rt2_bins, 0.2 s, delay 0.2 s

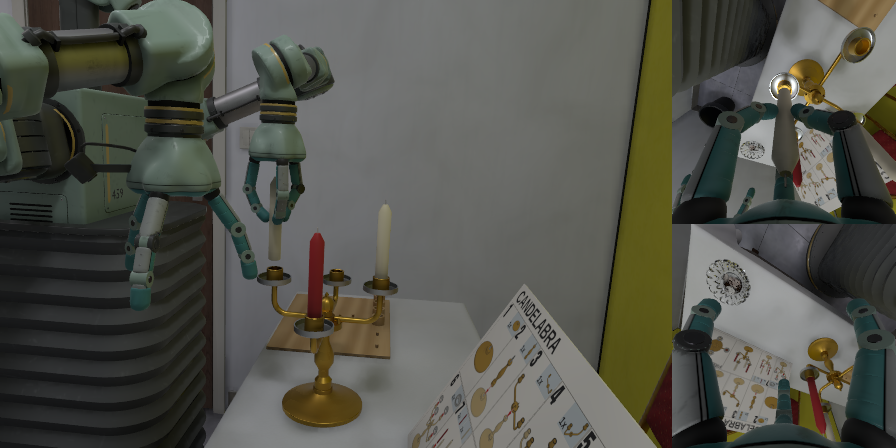R 329 -329 309, 0 0 -100, 0 100 0, 142, tips 0 -82 147, 71 41 147, -71 41 147. L 374 -36 333, -1 2 -100, 58 81 1, 16, tips 0 17 146, 14 -8 146, -12 -7 146. Base. Camera 551 -845 464, -9 98 -17, 99 10 4

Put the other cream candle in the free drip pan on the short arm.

0 128 128 128 128 128 128 0 128 128 128 128 128 128 128 128 128 128 127 123 127 127 128 253 128 128 128 128 128 128 128 128 128 128 128 128
